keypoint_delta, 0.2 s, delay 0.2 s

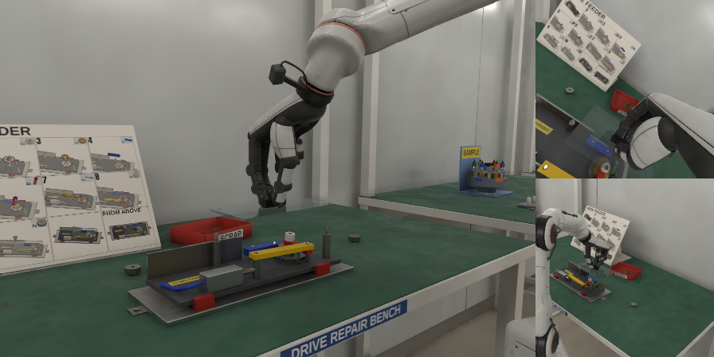R 10 123 788, -1 100 1, -62 -1 79, 8, tips 22 51 176, 33 80 178, 9 80 177, -14 60 80, -31 59 72. Camera 259, 0 12 99, 100 0 0

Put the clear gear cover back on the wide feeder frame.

R499513453497501503506501490t502525491i498488495m499488494r500500500l501500501
